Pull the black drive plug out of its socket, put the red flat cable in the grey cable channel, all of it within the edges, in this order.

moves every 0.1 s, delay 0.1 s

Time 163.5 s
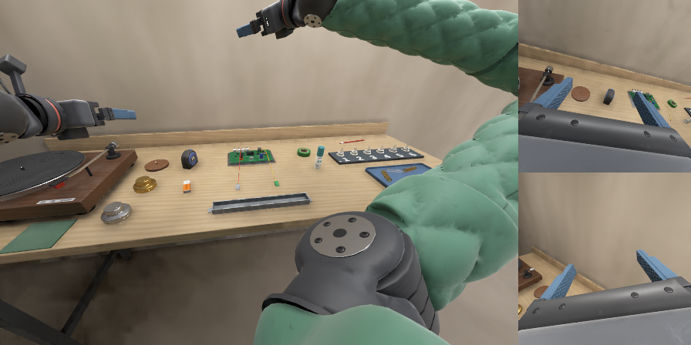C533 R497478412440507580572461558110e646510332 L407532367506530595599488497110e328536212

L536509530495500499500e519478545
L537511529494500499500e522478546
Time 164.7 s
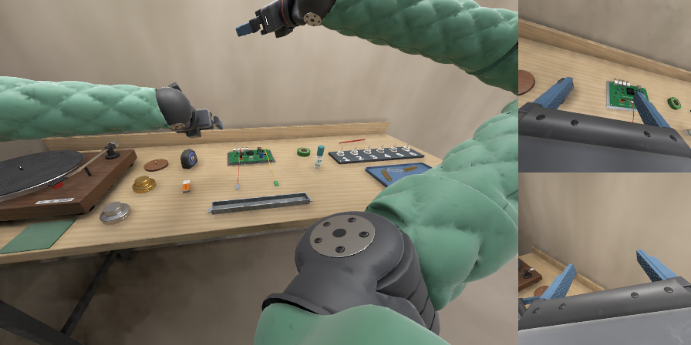C534 R497478411440507580572461558110e645509331 L454552400503551586599489503110e362509263

L526516513497498502500e534489528
L525515511497498503500e534490527
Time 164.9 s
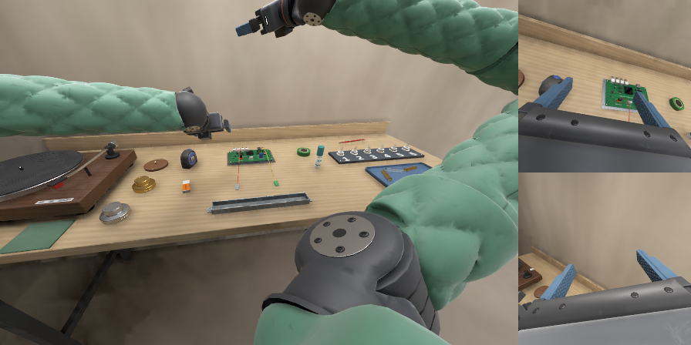C534 R497478411440507580572461558110e645509331 L460556404501553585599490505110e369505268

L522514510497497503500e532493524
L521513509498498502500e531494522
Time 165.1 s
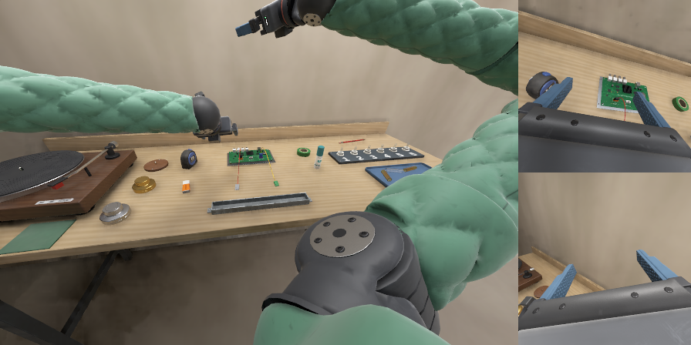C534 R497478411440507580572461558110e645509331 L465560406498555584599493507110e376503273

L520513508499498502500e530496521
L518511507499498502500e528496519
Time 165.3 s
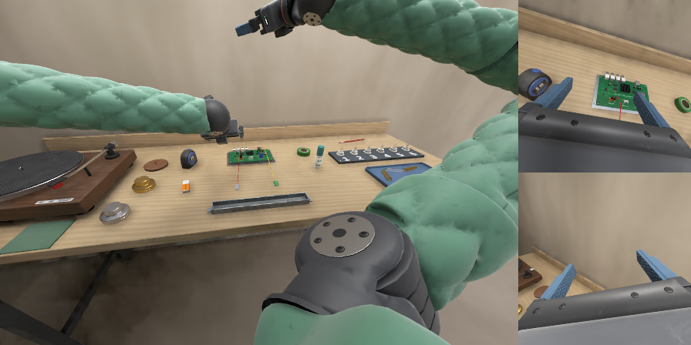C534 R497478411440507580572461558110e645509331 L470563409496556583599494509110e382501277

L516510506499498502500e527497517
L513510504499498502500e524498515
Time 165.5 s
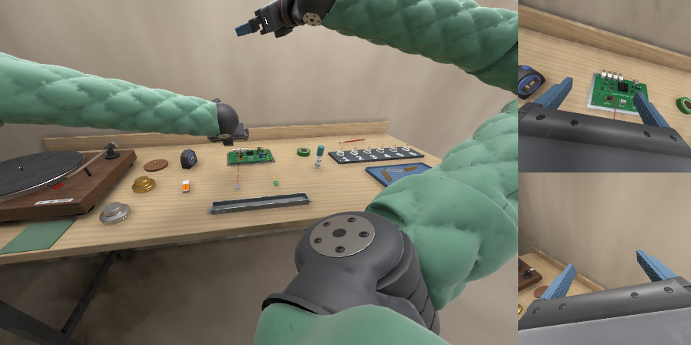C534 R497478411440507580572461558110e645509331 L473566410494557582599496510110e388499280

L512508503499498502500e522500514
R500498498 L510506503499499502500e519500512
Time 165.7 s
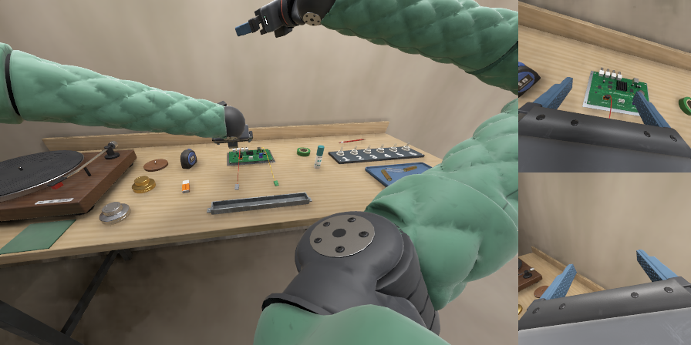C534 R497478411440507580572461558110e645509331 L476568411492557582599497512110e393498283

L508506503500499502500e517501511
L507504502e514502509
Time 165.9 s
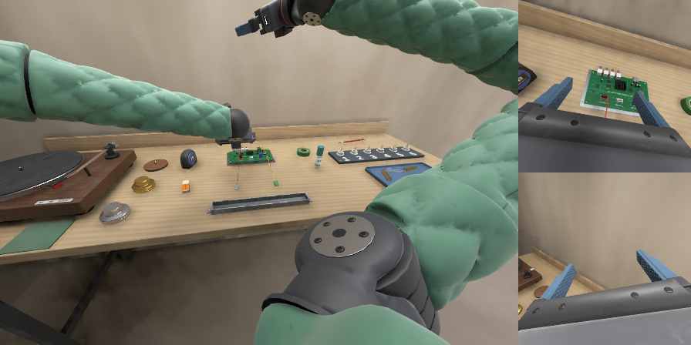C534 R497478411440507580572461558110e645509331 L478570412490558581599499513110e396497284

L505502500e511503508
L503501499
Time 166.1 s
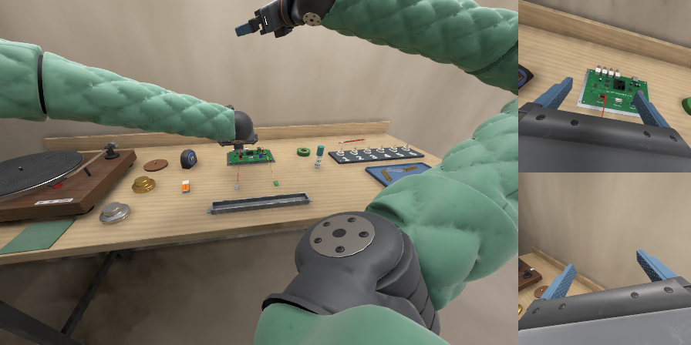C534 R497478411440507580572461558110e645509331 L480571413489557581599500513110e399496286

hold
hold
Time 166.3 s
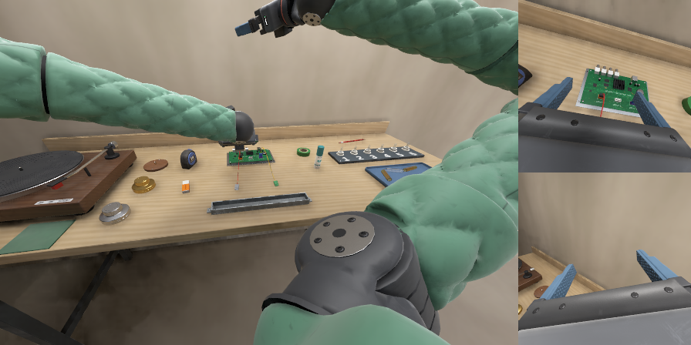C534 R497478411440507580572461558110e644509331 L480572413489557581599500513110e400496286

L500498499
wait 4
L501497498
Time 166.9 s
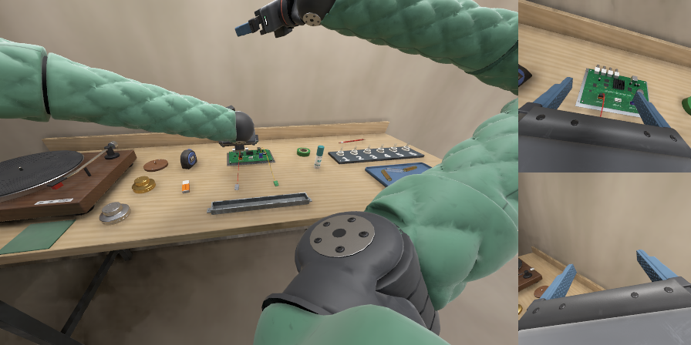C534 R497478411440507580572461558110e645509331 L480572413489557581599500513110e400497286

L501496497
hold
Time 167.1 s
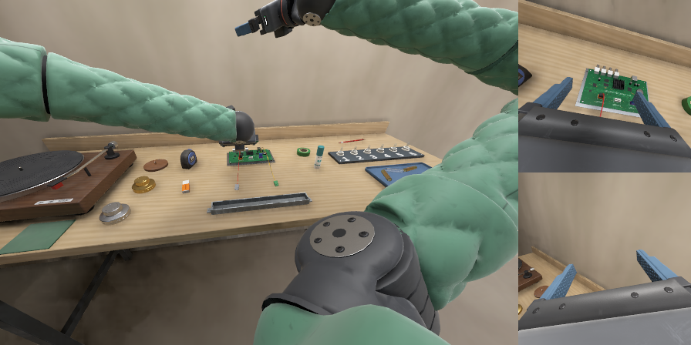C534 R497478411440507580572461558110e645509331 L480571413489557581599499513110e400497286

hold
L500505502499500501460
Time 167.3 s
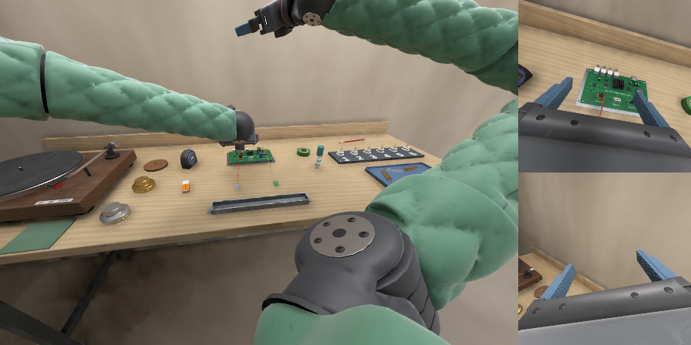C534 R497478411440507580572461558110e645509331 L480571413489557581599500513110e400496286

L500511506499499501460
L501517510500499500460
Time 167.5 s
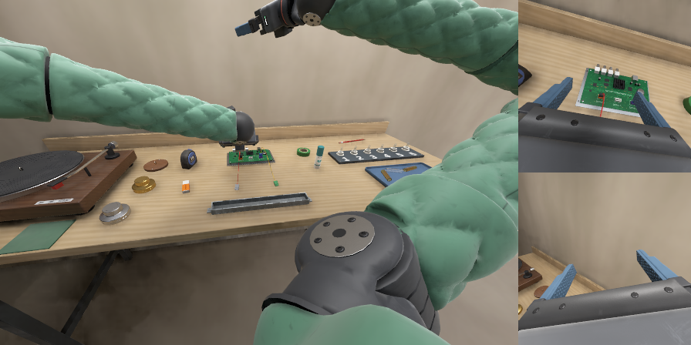C534 R497478411440507580572461558110e645509331 L480573414489558581599500513106e400497287

L501521511500500500460
L500519508500500500460
